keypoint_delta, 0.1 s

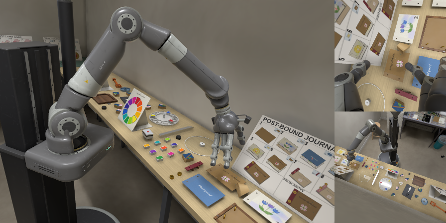R 343 461 743, 46 88 -11, -63 24 -74, 95, tips 0 -67 176, 30 125 157, 0 51 178, -30 125 157. Base. Camera 625, 5 40 92, 99 -12 0

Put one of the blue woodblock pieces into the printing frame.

R529522485474523442479484479t500510500i500500500m500492500r500500500 B500500500
